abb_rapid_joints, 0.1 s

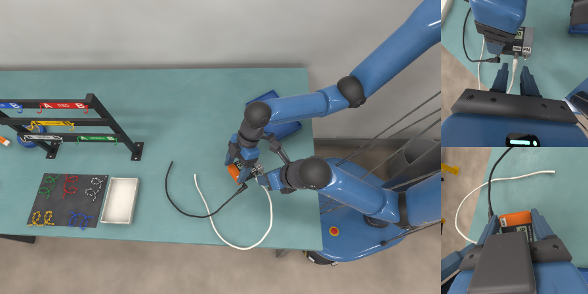R joints -32 28 81 15 -82 -6, 570 156 136, 23 45 -86, 66 -73 -20, 69. L joints 0 -4 132 10 -99 128, 469 179 171, 47 -17 -86, -75 -59 -30, 28. Torso joints 719. Camera 476 480 1006, 16 -41 -90, -98 -20 -9
T_ROB_R: MoveAbsJ [-31.8,27.8,81.3,15.3,-82.4,-5.8], vmax, fine, tool0;
T_ROB_R: g_MoveTo 69.4;
T_ROB_L: MoveAbsJ [0.1,-4.5,132.2,9.8,-98.9,128.3], vmax, fine, tool0;
T_ROB_L: g_MoveTo 28.2;
Set_torso [719.3];

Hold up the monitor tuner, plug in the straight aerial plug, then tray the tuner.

T_ROB_R: MoveAbsJ [-31.7,27.7,81.6,15.4,-82.6,-5.8], vmax, fine, tool0;
T_ROB_R: g_MoveTo 59.4;
T_ROB_L: MoveAbsJ [-1.7,-2.3,137.4,1.9,-107.0,126.8], vmax, fine, tool0;
